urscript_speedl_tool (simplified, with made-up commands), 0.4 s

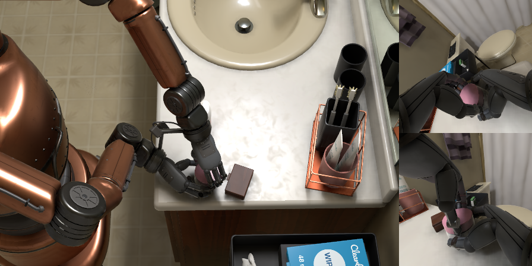R -8 1289 539, 85 47 23, 27 -1 -96, 52, tips 17 8 105, 20 72 105, 5 72 105, -8 36 47. L -10 1255 536, 0 100 1, -50 -1 86, 52, tips 15 -9 105, 17 -72 106, 3 -75 105, -11 -71 103. Camera 1312, -2 89 45, 100 2 0

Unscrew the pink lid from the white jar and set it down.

right: speedl(in_tool([0.000, 0.000, 0.000, 0.00, 0.00, 0.00]), a=5)
right: rq_move(139)
right: set_thumb([-0.004, -0.002, 0.000])
right: set_index([0.000, 0.000, 0.000])
right: set_middle([0.000, 0.000, 0.000])
right: set_ring([0.000, 0.000, 0.000])
left: speedl(in_tool([0.002, 0.000, 0.001, 0.00, 0.00, -0.12]), a=5)
left: rq_move(133)
left: set_thumb([-0.011, 0.071, 0.036])
left: set_index([0.002, -0.045, 0.014])
left: set_middle([-0.001, -0.025, 0.006])
left: set_ring([0.002, 0.006, -0.002])
